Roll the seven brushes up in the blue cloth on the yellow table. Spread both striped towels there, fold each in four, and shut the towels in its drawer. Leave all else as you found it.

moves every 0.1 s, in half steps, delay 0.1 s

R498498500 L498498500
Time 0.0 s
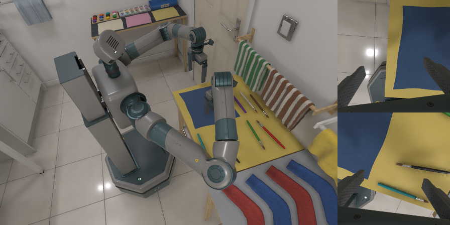C550 R541691387500600500548500412128e530662312 L527695480500600500549500413128e483653548

R498496500 L498496500
R498490500e500492502 L498490500e502492498
R496478501e500482502 L496480501e502482500
R496466501e500470502 L496468501e500470500
R496456501e502460502 L496456501e502462500
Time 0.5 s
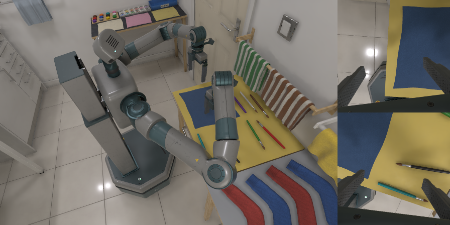C550 R541690387500600500548500412128e530661312 L527693480500600500548500413128e483652548

R498446500e502452502 L498446500e502452498
R498434500e503442504 L498434500e502442498
R498428500e505438505 L498428500e502436498
R496428503e503436504 L496428501e502434498
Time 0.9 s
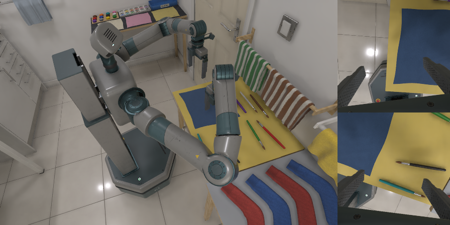C550 R541682387500600500548500412128e530654312 L527685480500600500548500413128e483644548

R496430503e503436504 L496430501e502436498
R496434501e502438502 L498436500e502438498
R498434500e502438502 L498434500e502438498
R498434500e500438502 L498434500e502438498
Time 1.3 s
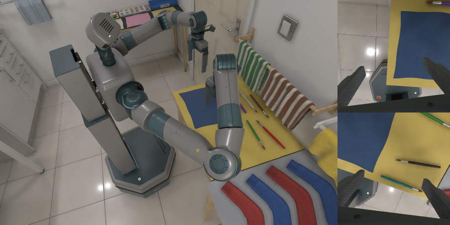C550 R541671387500600500548500412128e530644313 L527674480500600500548500413128e483634548

R498438500e500440502 L498438500e500442500
R496440501e500444502 L496442501e500444500
R496442501e500446502 L496444503e500448500
R498446500e500450502 L496448503e502452500
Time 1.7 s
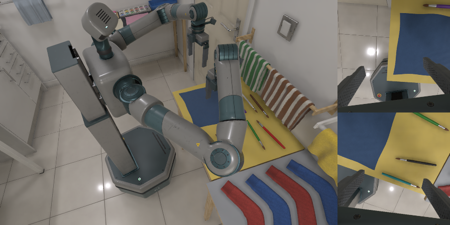C550 R541662387500600500548500412128e530635313 L527665480500600500548500413128e483624548

R498444500e502448502 L498444500e502448500
R498440500e502444502 L498440500e502444498
R496440501e500442502 L498440500e502444498
R496442501e500446502 L496442501e502446498
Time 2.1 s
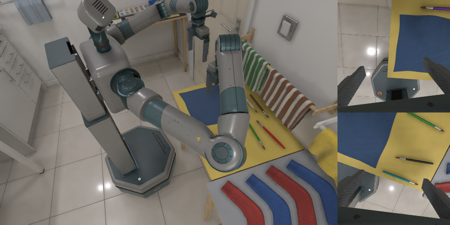C550 R541653387500600500548500412128e530626313 L528656480500600500549500413128e483616548

R496444501e502448502 L496446501e502450498
R498446502e500448500 L496446501e502450500
R498442502e502444502 L498442500e502444500
R498438500e500440502 L498438500e502440498
